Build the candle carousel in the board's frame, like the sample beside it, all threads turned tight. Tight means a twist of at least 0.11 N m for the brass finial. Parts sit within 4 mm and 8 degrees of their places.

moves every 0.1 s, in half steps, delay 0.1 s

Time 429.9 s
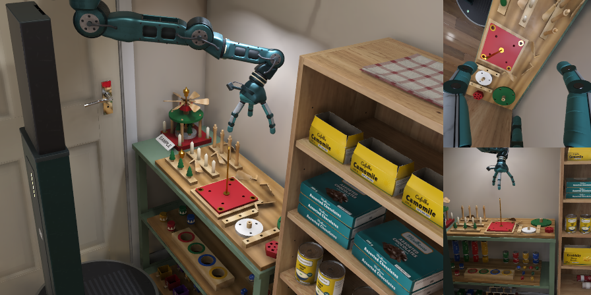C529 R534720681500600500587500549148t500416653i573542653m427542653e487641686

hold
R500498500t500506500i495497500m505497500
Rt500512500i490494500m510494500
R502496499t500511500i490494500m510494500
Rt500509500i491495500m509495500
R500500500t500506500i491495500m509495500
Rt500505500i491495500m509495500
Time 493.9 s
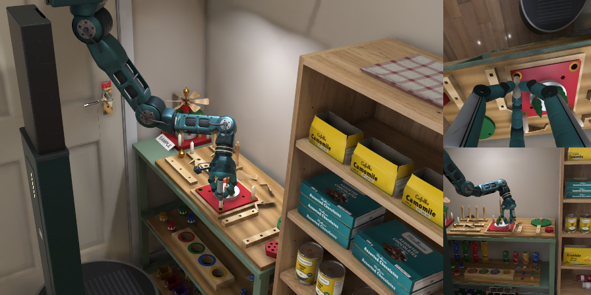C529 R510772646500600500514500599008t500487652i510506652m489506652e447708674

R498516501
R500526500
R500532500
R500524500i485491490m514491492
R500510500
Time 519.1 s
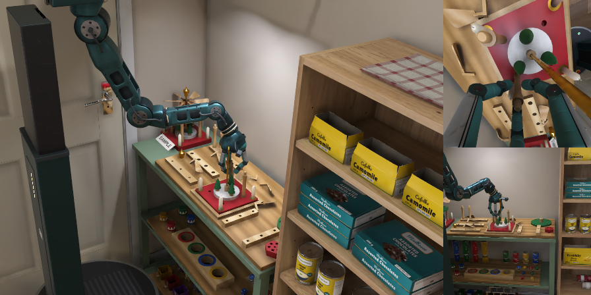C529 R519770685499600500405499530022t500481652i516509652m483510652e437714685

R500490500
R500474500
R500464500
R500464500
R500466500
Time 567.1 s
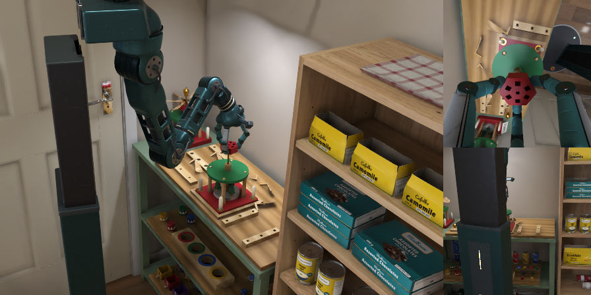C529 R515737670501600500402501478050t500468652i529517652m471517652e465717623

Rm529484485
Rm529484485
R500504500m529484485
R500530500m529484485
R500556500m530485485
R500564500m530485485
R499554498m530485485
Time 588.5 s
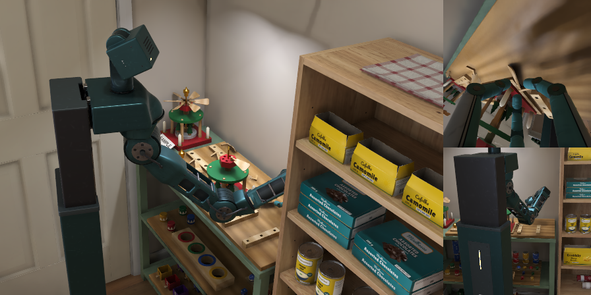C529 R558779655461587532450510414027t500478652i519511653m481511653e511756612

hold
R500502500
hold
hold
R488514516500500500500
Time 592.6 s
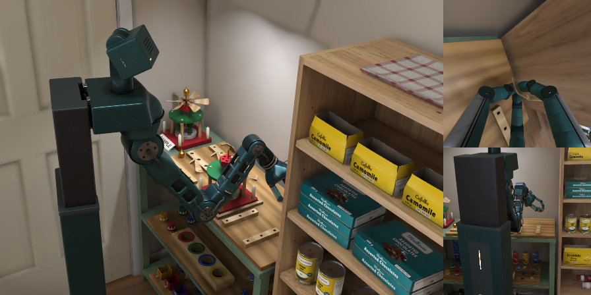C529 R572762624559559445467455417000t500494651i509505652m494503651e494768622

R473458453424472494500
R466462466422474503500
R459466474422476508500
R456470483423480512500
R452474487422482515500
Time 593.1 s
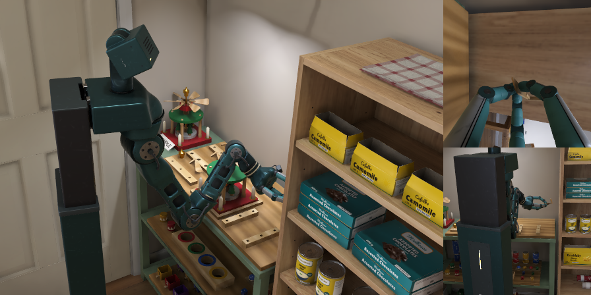C529 R564751613575516436483411458000t500494651i509505652m494503651e481775621

R451476493421486518500
R447478495422488520500
R447482499422492520500
R446484502423494521500
R446486504421496522500
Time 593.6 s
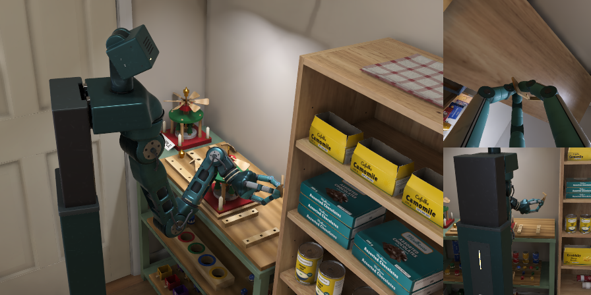C529 R551744612583485446500403526000t500494651i509505652m494503651e467780617

R445488507423500521500
R444492510423502521500
R444494510423504521500
R442494511423506521500
R441494514422506520500
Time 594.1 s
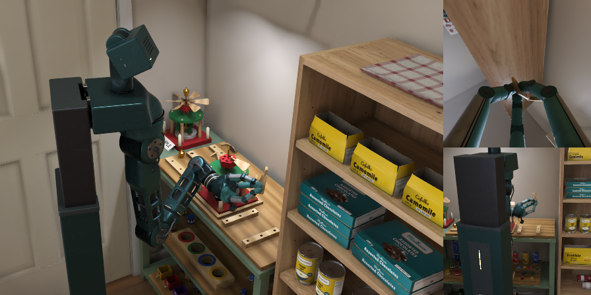C529 R537741614588470463516445582000t500494651i509505652m494503651e454783608

R440494515422508520500
R439496513422510520500
R435494515422512520500
R431492515423512517500
R424488511423514517500
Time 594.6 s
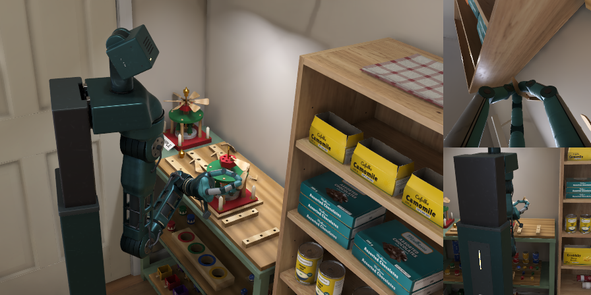C529 R520740619592466480527515595000t500494651i509505652m494503651e444782593

R421486506426514515500
R427480496441514509500
R443476488461512503500
R467482490480506502500
hold
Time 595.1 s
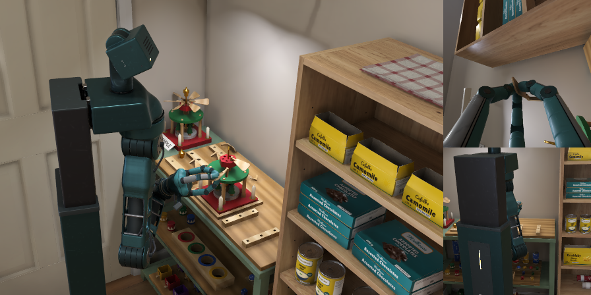C529 R502735618593465487533562571000t500494651i509505652m494503651e444779575

Rt500518489i475485481m524486481
Rt500514492i479488486m519489486
hold
Rt500514492 B500500495
B500500486
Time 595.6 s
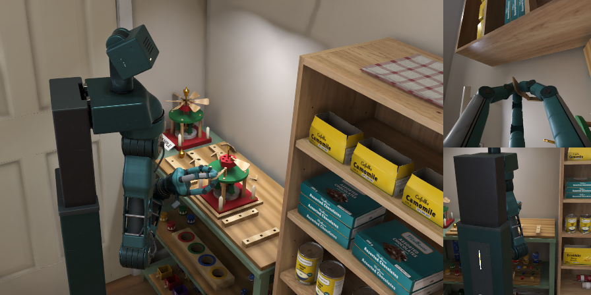C529 R502735618593465488533563571000t500494651i509505652m494503651e445778574

B500500475
B500500465
R501500497500502500500 B500500455
B500500446
B500500439
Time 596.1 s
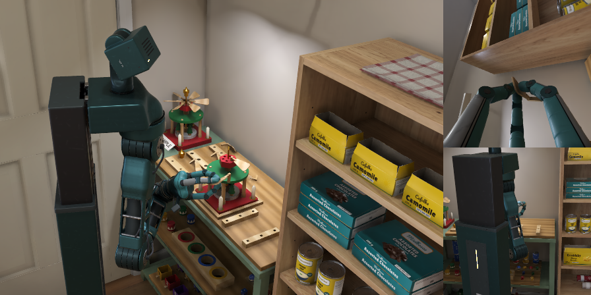C529 R504735609591465476541562566000t500493651i509505652m494503651e443778572

B500500432
B500500426
B500500422
B500500420
B500500417
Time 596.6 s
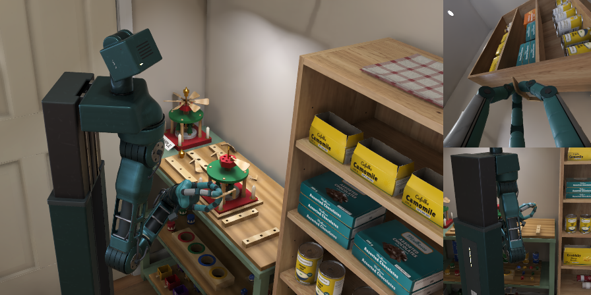C529 R505735590581465453557562553000t500493651i509505652m494503651e436778570

B500500416
B500500416
B500500418
B500500422
B500500427
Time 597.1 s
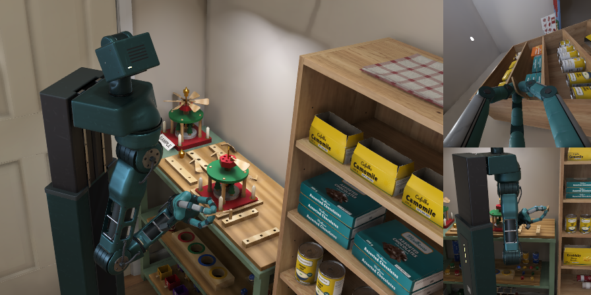C529 R500735568564465431570562534000t500493651i509505652m494503651e428778569

B500500432
B500500440
B500500448
B500500456
B500500465
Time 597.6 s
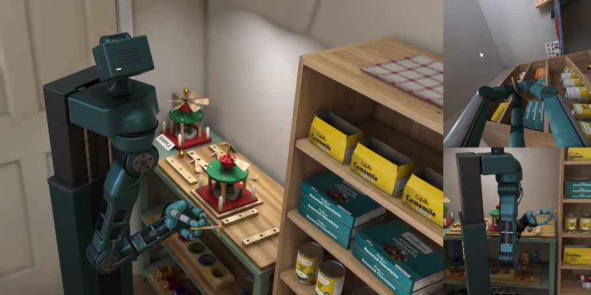C529 R491735553547465419576562517000t500493651i509505652m494503651e422778571

B500500475
B500500486
R501500502 B498500495
B492500500
B482500501
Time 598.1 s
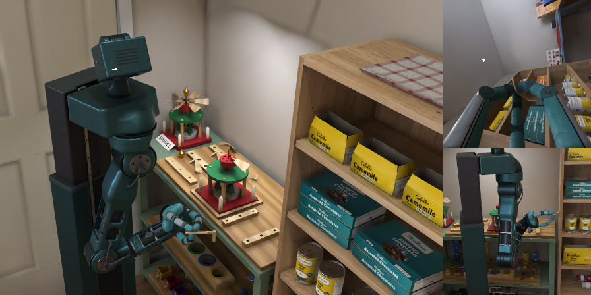C529 R488735549542466416577563513000t500493651i509505652m494503651e420778571

B471500501
B460500501
B450500500
B443500500
B437500500
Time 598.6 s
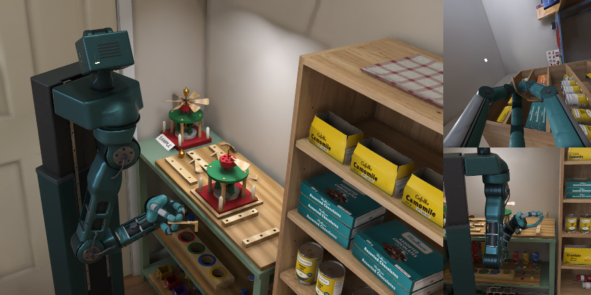C529 R473735561542465416577563513000t500493651i509505652m494503651e407778582

B433500500
B431500500
B430500500
B432500500
B435500500
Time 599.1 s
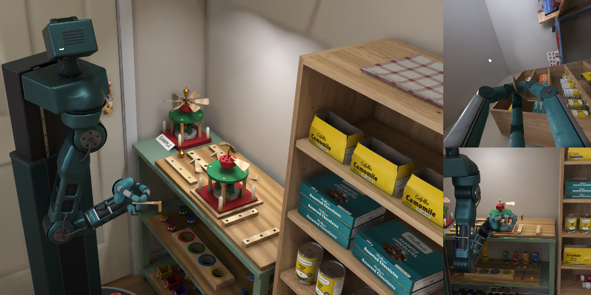C529 R445735584542465416577562513000t500493651i509505652m494503651e380778603

B440500500
B446500500
B454500500
B465500500
B475500500
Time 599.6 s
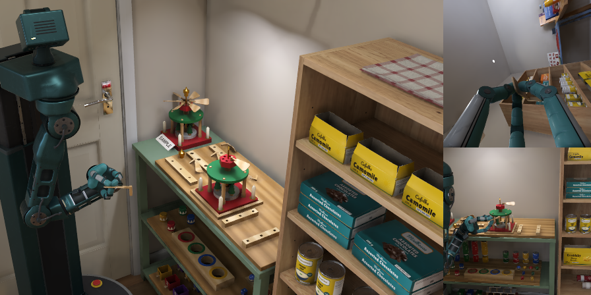C529 R423735602542465416577562513000t500493651i509505652m494503651e356778622

B486500500
B495500502
B500500507
B501500515
B500500524
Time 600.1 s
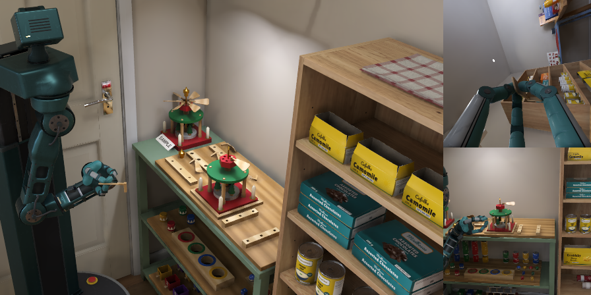C529 R420735605543466416577563514000t500493651i509505652m494503651e351778626

B500500533
R499500503500498500500 B500500541
B500500548
R502500499 B500500554
B500500561
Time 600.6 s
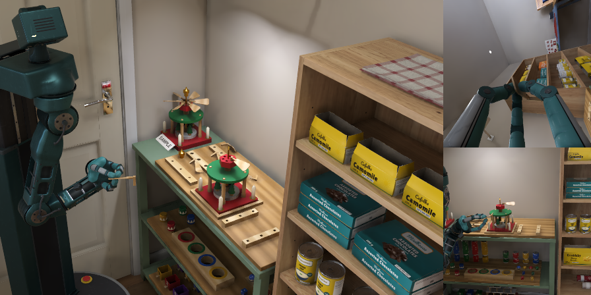C529 R426735614555466424574563525000t500493651i509505652m494503651e354778625

B500500567
B500500572
B500500576
R501500502 B500500580
B500500583
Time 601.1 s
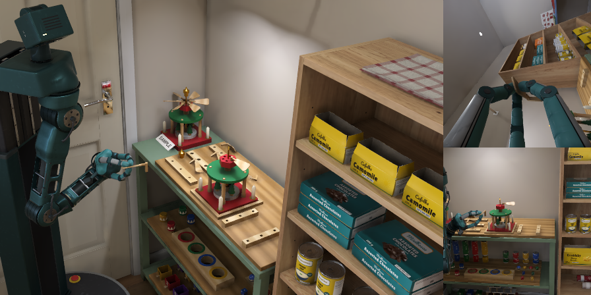C529 R433735632572466440565563543000t500493651i509505652m494503651e361778624

B500500585
B500500586
B500500587
B500500585
B500500584
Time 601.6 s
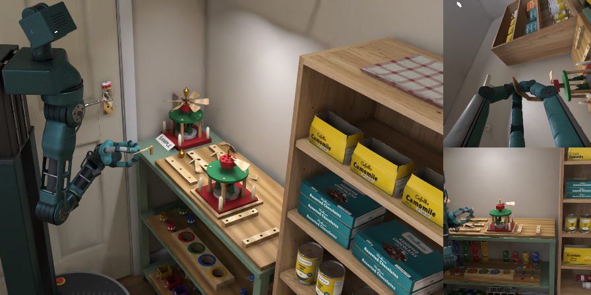C529 R436735655587466465549563561000t500493651i509505652m494503651e369778626

B500500583
B500500579
B500500575
B500500570
B500500564
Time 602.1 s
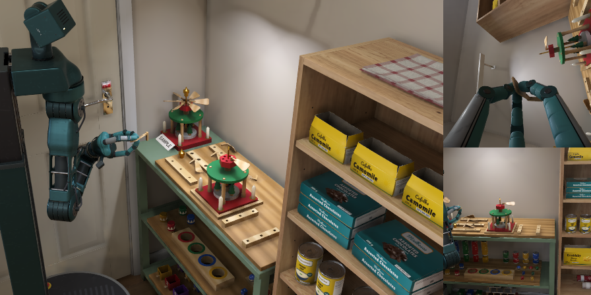C529 R432735677593466491530563572000t500493651i509505652m494503651e376778629

B500500558
B500500552
B500500545
R501500497 B500500536
B500500528
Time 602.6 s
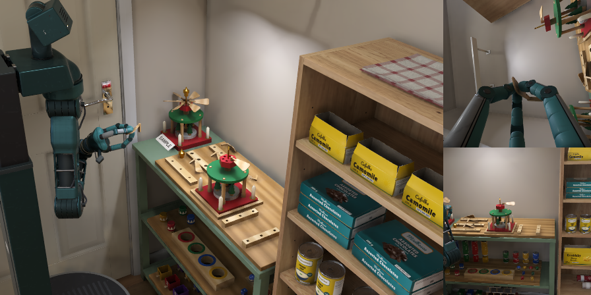C529 R425735690593466510515563577000t500493651i509505652m494503651e381778633

B500500520
B500500512
hold
hold
hold
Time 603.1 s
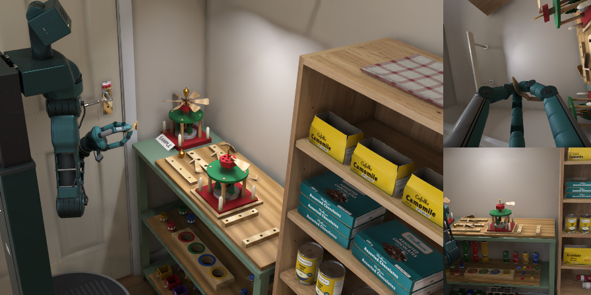C529 R424735693593466514511563577000t500493651i509505652m494503651e382778634

B500500500
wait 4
R525498491506508503500
R552496483514516504500
R577498479516520505500
R591502476514518504500t500516490i477486484m522488484
R602506470509516504500t500518488i474485481m524486481
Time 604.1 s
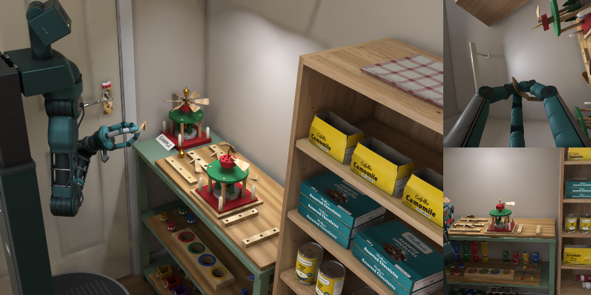C529 R433735690594467504517557580000t500493651i509505652m494503651e375780638

R604506464505512504500t500520487i472484478m526485478
R605504459499506503500
R603504455494500501500
R599504451490496499500
R598504447488492499500
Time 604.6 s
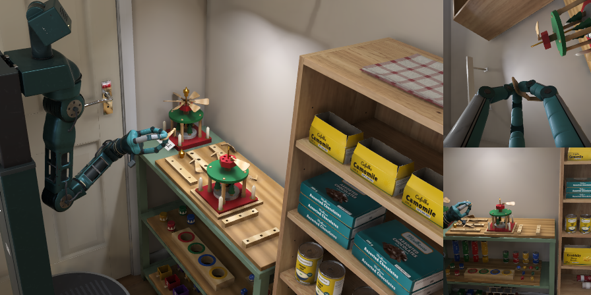C529 R460736680595469495523556580000t500494651i509505652m494503651e366782651

R600504441488490499500
R603504435490490499500
R607504428492488498500
R606506427495488498500
R599510431497490499500
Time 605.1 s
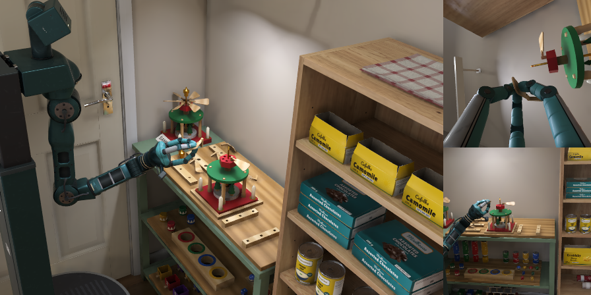C529 R487736665594466506517562576000t500494651i509505652m494503651e373783662

R587512439500492500500
R563512457500494500500
R539510475500496500500
R519508490t500518489i475485481m524486481
R511508499t500514492i479488486m519489486
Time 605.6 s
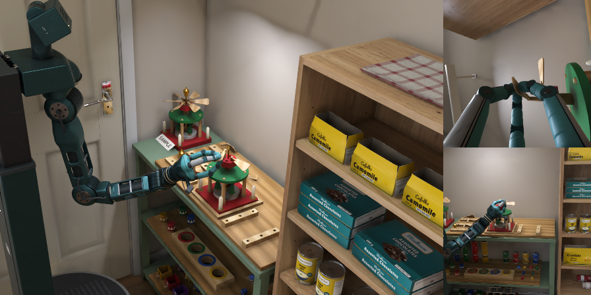C529 R506739652593465513513563577000t500494651i509505652m494503651e390782662

hold
hold
R500500500
hold
hold
R500506500503500496500
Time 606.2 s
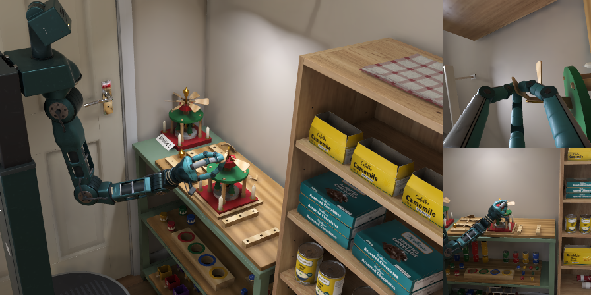C529 R507740652593466513513563577000t500493651i509505652m494503651e391782662

R500512500
R500518500503500496500
R500520500
R500522500
R500522500
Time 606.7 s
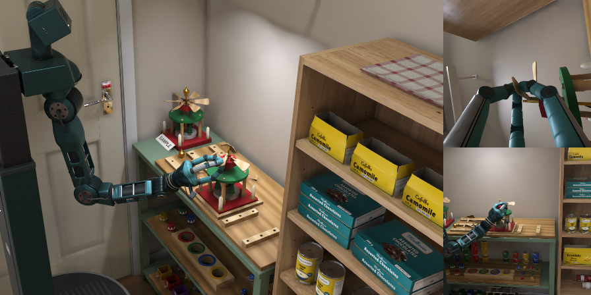C529 R507743652592463512514561578000t500494651i509505652m494503651e391782662

R500516500
hold
hold
R500500500
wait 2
Rt500512493i482489488m516491488
Rt500502497i492495494m506497495
Rt500491500i503502499m493504500
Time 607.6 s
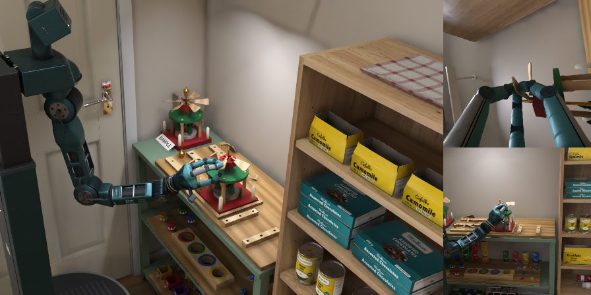C529 R507746652592463512514561578000t500493651i509505652m494503651e391782662

Rt500487501i508504500m489506501
Rt500488502i508505501m488507502
hold
Rt500498501i502501501m497502501
hold
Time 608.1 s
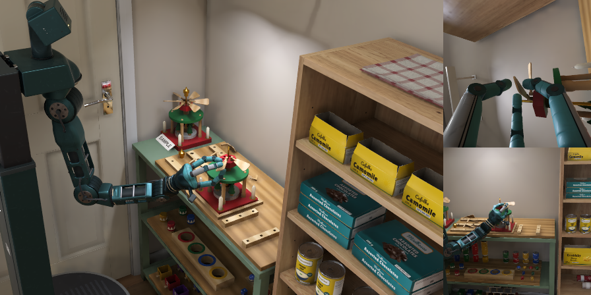C529 R507746652592463512514561578024t500480652i518510652m482510653e391782662

R491504500t500501500
R476512497
R461516496502500499500
R455518497507498496500m501500500
R454510511523496488500t500502499i497498499m503498499
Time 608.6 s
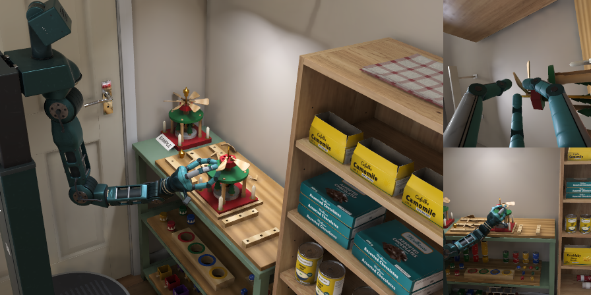C529 R502749651592463512514560578024t500480653i517510653m482510653e386783662

R452500533547496477500t500506498i492496497m508496497
R456494553564498472500t500502500i497498499m503498499
R462492564572500470500t500505498i494496497m507496497
R472492570575500471500t500498501i503502501m497502501
R482494571576498472500
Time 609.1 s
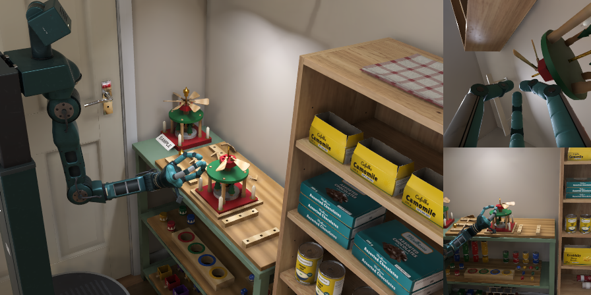C529 R490748661581443490521512597011t500485651i511507650m489507650e382783664

R493500572575498475500
R506504574575496475500i502501501m498501501
R517510573576496477500
R525516568577496479500
R534520563576498481500
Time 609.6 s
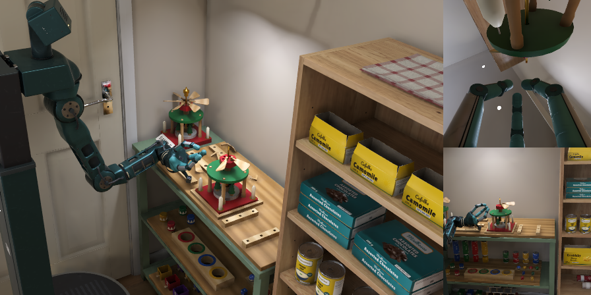C529 R490749679570447452514444581019t500482652i515509652m484509652e399779679

R542524561577500483500
R548528556578502485500
R551532552579506487500
R553534548578510489500
R555534543579512491500
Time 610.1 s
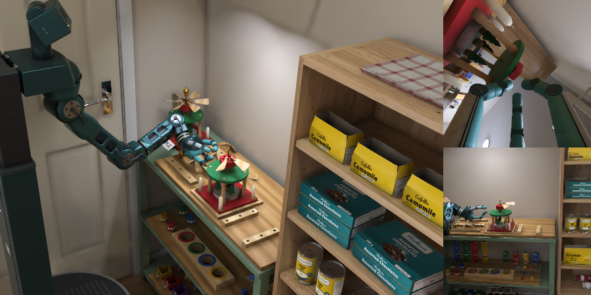C529 R501758694562483424504403525019t500482652i515509652m484509652e416766697

R557534538580514493500
R557534533580516496500
R556534531578518497500
R556536529579520498500
R557538526580520500500
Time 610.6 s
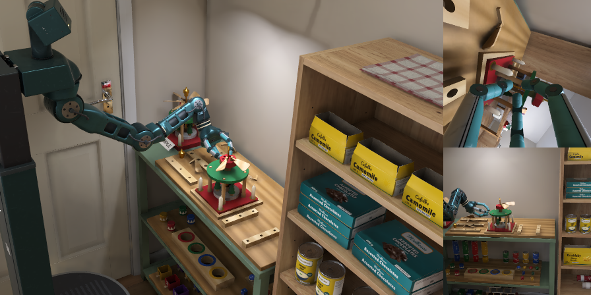C529 R515768703550536421497410456019t500482652i515509652m484509652e432749704

R558542523579518503500
R552540515571516505500
R541534505556512506500
R527524499537508505500
R512514498518502504500
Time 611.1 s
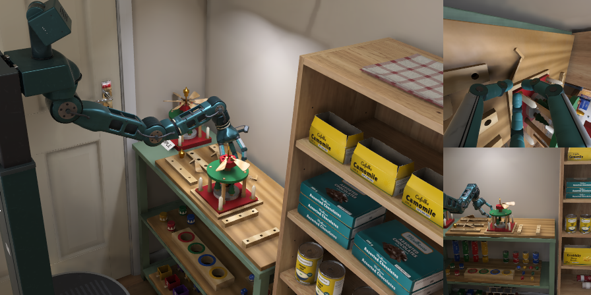C529 R527779708536578449489449414019t500482652i515509652m484509652e445739696

hold
R500500500
R500500500499500498500
hold
hold
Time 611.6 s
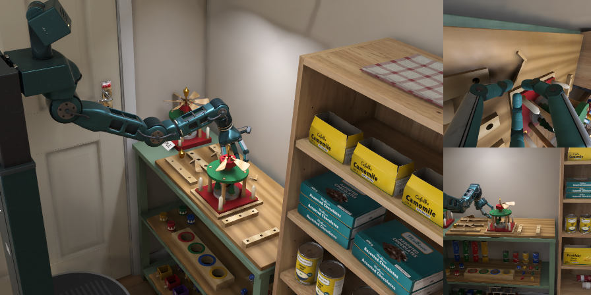C529 R528780709535581453489453412019t500482652i515509652m484509652e446738694

R506518490
R512534480499500498500
R515536478
R513526482499500498500
R506514490
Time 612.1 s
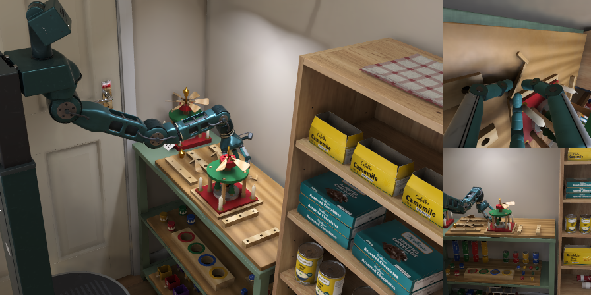C529 R530786705536580452489453412019t500482652i515509652m484509652e447738692

R501506497
hold
Rt500502500i498499500m502499500
Rt500504500i496498500m504498500
hold
Rt500504500i496498500m504498500
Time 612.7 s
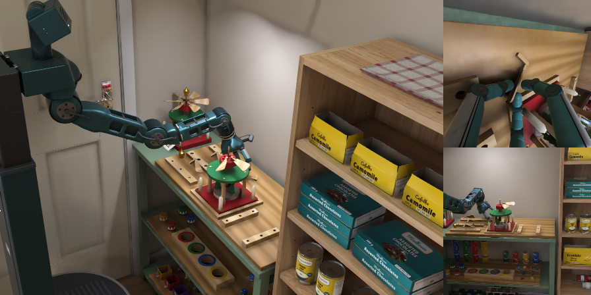C529 R531787704536580452489453413015t500485652i514508652m486508652e447739691

Rt500504500i496498500m504498500
Rt500504500i496498500m504498500
Rt500499500i496498500m504497500
Ri500500499m505497500
Ri501500500m505497500
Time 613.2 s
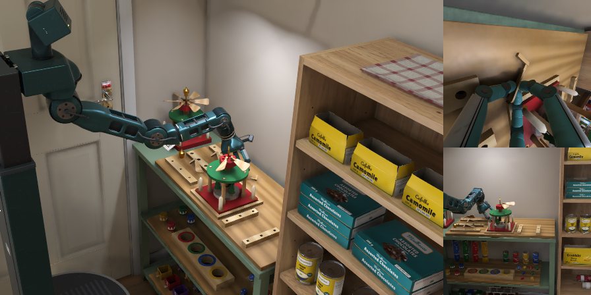C529 R531787704536580452489453413006t500488653i510506653m490506653e447739691

Rt500505498i494497497m506497496
Rt500514493i483490490m515491488
Rt500522488i474485481m524486480
Rt500523486i473485478m526485478
Ri474485479
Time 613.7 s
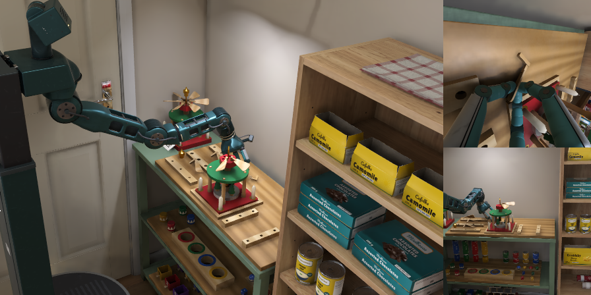C529 R531787704536580452489453413000t500489652i506504651m495503651e447739691

hold
hold
R493470504494496497500
R485438506481492494500
R461418499457486492500
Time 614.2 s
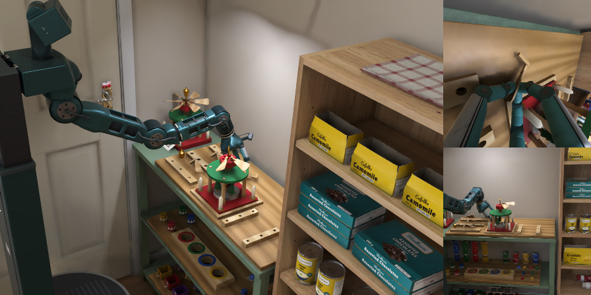C529 R530783705539578450490450414000t500489652i506503651m495503651e446739692

R438412486434482488500
R420408475421482488500
R416406466418484487500
R421410454418484487500
R427414442416482488500
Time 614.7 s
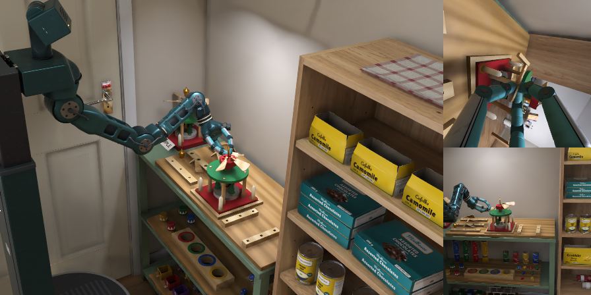C529 R513758698556533424492411455000t500489652i506503651m495503651e433751700

R436426423417480495500
R439438408418480499500
R447456399420482504500
R456470401427486508500
R471486425443492508500
